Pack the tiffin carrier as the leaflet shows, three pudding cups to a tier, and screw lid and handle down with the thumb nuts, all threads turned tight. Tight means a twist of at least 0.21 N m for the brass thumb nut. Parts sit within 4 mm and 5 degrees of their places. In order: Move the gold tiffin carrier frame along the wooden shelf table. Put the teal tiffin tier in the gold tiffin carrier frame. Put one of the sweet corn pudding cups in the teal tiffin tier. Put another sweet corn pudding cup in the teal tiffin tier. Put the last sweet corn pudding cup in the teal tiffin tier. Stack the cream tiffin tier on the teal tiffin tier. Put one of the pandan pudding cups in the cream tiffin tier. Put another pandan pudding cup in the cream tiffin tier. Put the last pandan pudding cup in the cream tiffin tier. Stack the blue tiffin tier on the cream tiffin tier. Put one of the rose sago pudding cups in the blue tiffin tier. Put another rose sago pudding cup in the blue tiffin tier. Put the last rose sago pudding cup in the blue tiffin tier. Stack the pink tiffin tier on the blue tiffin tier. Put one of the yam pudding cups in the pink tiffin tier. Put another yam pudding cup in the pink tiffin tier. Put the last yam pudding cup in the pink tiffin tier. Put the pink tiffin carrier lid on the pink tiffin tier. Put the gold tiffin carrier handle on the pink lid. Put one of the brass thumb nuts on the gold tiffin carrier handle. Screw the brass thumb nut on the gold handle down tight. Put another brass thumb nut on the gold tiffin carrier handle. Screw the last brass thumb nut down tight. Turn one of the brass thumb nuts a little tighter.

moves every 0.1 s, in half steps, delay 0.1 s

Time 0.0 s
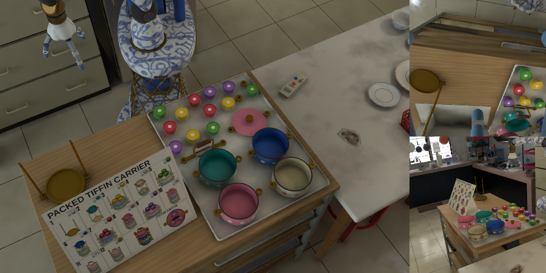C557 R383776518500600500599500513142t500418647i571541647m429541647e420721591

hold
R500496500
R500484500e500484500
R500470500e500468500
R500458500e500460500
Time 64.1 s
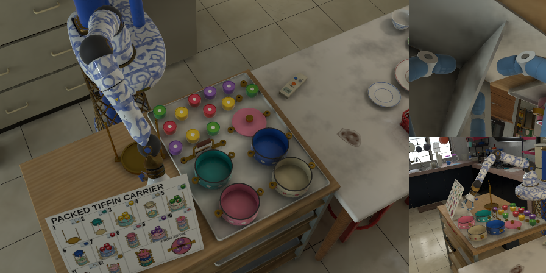C557 R469841398519582446594500533045t500467634i525515633m474515633e420734480

Rt500504499m505497500
Ri496497500
Rt500503500i495497500m504497500
Rt500502500i495497500m505497500
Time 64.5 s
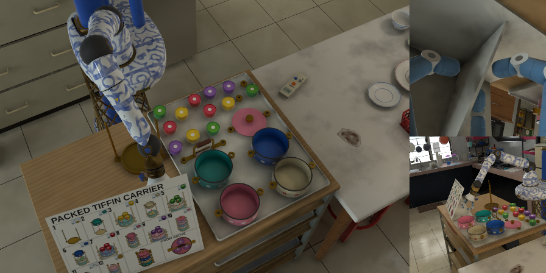C557 R469841398519582446594500533035t500471633i521512633m479512633e420734480

Rt500506500i495497500m505497500
Ri495497500m505497500
Rt500505500i495497500m505497500
Rt500504500i495497500m505497500
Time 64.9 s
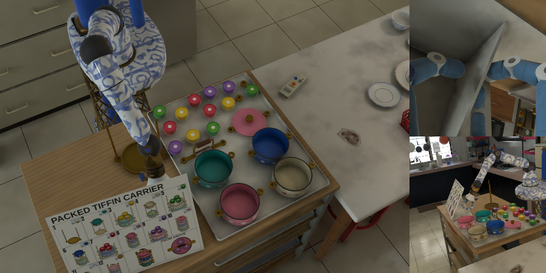C557 R469841398519582446594500533023t500477633i515508633m484509633e420734480

Rt500504500i495497500m505497500
Rt500505500i495497500m505497500
Rt500505499i500500499m505497499
Rt500505500m505497499
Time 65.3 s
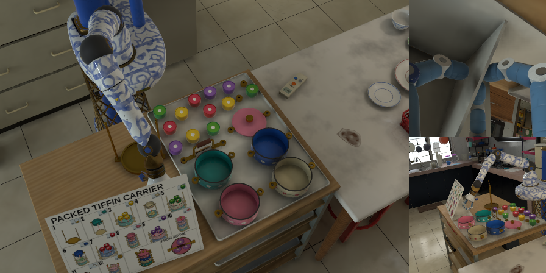C557 R469841398519582446594500533012t500482633i510506633m490506633e420734480

Rt500505500m505497499
Rt500505500m505497499
Rt500505500m505497499
Rt500505500
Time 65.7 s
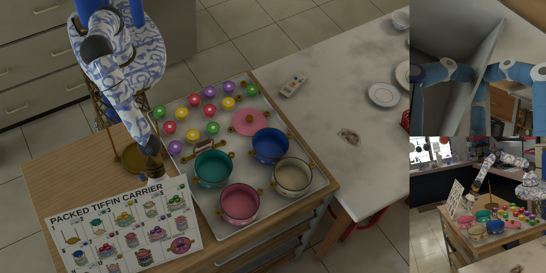C557 R469841398519582446594500533006t500488633i512507632m494505633e420734480

Rt500502498i496498498m504497497
Rt500508493i488493491m511492489
Rt500513489i482490485m517488481
Rt500514489i484490485m518488480
Rt500514489i483490485m518487481
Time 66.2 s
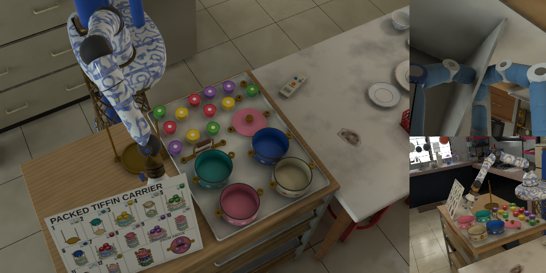C557 R469841398519582446594500533001t500490631i508505630m497505631e419734480

R499498502
R499498504500498500500
R496498505
R493498510500498500500
R492498514500496500500e490488505
